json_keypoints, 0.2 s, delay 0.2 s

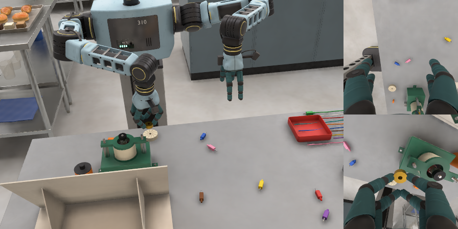R 481 25 178, -16 -6 -99, 36 -93 0, 21, tips 19 -19 131, 19 18 131, -19 5 127, -19 -6 127. L 409 331 236, 0 0 -100, 100 0 0, 112, tips 19 66 131, 19 -66 131, -19 -66 131, -19 66 131. Base. Camera 1477 76 885, -82 3 -57, 8 99 -6
{"right": {"points": [499.6, 32.9, 296.5, 473.2, 44.0, 178.2, 487.9, 6.2, 178.3], "thumb": [18.6, -19.2, 130.7], "index": [18.6, 17.6, 131.1], "middle": [-18.6, 5.0, 126.7], "ring": [-18.6, -6.1, 126.7]}, "left": {"points": [409.2, 331.0, 356.0, 474.9, 330.7, 236.0, 343.2, 330.8, 236.1], "thumb": [18.6, 66.1, 131.0], "index": [18.6, -66.1, 131.0], "middle": [-18.6, -66.1, 131.0], "ring": [-18.6, 66.1, 131.0]}, "base": [0.0, 0.0, 0.000]}

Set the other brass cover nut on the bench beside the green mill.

{"right": {"points": [483.4, 47.1, 264.8, 475.8, 70.9, 146.7, 459.2, 50.9, 146.6], "thumb": [18.4, -3.3, 124.4], "index": [16.6, -7.4, 119.1], "middle": [-18.6, -7.1, 120.3], "ring": [-18.6, 5.9, 120.6]}, "left": {"points": [409.0, 331.3, 356.1, 474.8, 330.9, 236.1, 343.1, 331.0, 236.1]}}
